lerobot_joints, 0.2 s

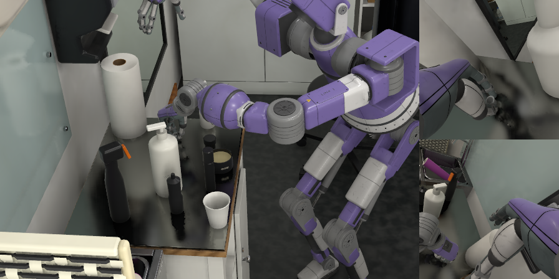R joints 28 127 40 101 115 -77 33, 462 -282 1205, 0 0 -100, 100 0 0, 96, tips 15 -12 123, 21 106 124, 4 106 125, -13 107 122. L joints 115 -6 -88 71 84 -53 -4, 488 -247 852, 0 0 -100, -18 98 0, 10, tips 15 -34 124, 24 -59 126, 6 -60 125, -10 -40 65. Torso joints 325. Camera 1399 1217 2092, -46 -66 -59, -79 61 -6
{"right_j1.pos": 27.9, "right_j2.pos": 127.2, "right_j3.pos": 39.8, "right_j4.pos": 101.1, "right_j5.pos": 115.0, "right_j6.pos": -77.1, "right_j7.pos": 33.2, "right_grip.pos": 100, "right_thumb_x.pos": 14.9, "right_thumb_y.pos": -12.0, "right_thumb_z.pos": 123.1, "right_index_x.pos": 21.1, "right_index_y.pos": 105.6, "right_index_z.pos": 124.2, "right_middle_x.pos": 3.9, "right_middle_y.pos": 106.3, "right_middle_z.pos": 125.3, "right_ring_x.pos": -12.6, "right_ring_y.pos": 106.7, "right_ring_z.pos": 121.6, "left_j1.pos": 115.5, "left_j2.pos": -5.7, "left_j3.pos": -87.8, "left_j4.pos": 71.2, "left_j5.pos": 83.6, "left_j6.pos": -53.2, "left_j7.pos": -3.6, "left_grip.pos": 11, "left_thumb_x.pos": 15.0, "left_thumb_y.pos": -34.3, "left_thumb_z.pos": 124.2, "left_index_x.pos": 23.8, "left_index_y.pos": -59.2, "left_index_z.pos": 125.6, "left_middle_x.pos": 6.1, "left_middle_y.pos": -60.2, "left_middle_z.pos": 125.1, "left_ring_x.pos": -10.0, "left_ring_y.pos": -40.3, "left_ring_z.pos": 65.3, "t1.pos": 325.0}

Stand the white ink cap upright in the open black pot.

{"right_j1.pos": 27.9, "right_j2.pos": 127.2, "right_j3.pos": 39.9, "right_j4.pos": 101.1, "right_j5.pos": 115.0, "right_j6.pos": -77.1, "right_j7.pos": 33.2, "right_grip.pos": 100, "right_thumb_x.pos": 14.9, "right_thumb_y.pos": -12.0, "right_thumb_z.pos": 123.1, "right_index_x.pos": 21.1, "right_index_y.pos": 105.6, "right_index_z.pos": 124.2, "right_middle_x.pos": 3.9, "right_middle_y.pos": 106.3, "right_middle_z.pos": 125.3, "right_ring_x.pos": -12.6, "right_ring_y.pos": 106.7, "right_ring_z.pos": 121.6, "left_j1.pos": 115.5, "left_j2.pos": -5.7, "left_j3.pos": -87.8, "left_j4.pos": 71.2, "left_j5.pos": 83.6, "left_j6.pos": -53.1, "left_j7.pos": -3.6, "left_grip.pos": 0, "left_thumb_x.pos": 16.0, "left_thumb_y.pos": -42.3, "left_thumb_z.pos": 122.2, "left_index_x.pos": 22.8, "left_index_y.pos": -55.8, "left_index_z.pos": 124.2, "left_middle_x.pos": 6.1, "left_middle_y.pos": -57.1, "left_middle_z.pos": 123.8, "left_ring_x.pos": -9.9, "left_ring_y.pos": -40.3, "left_ring_z.pos": 63.1, "t1.pos": 325.0}
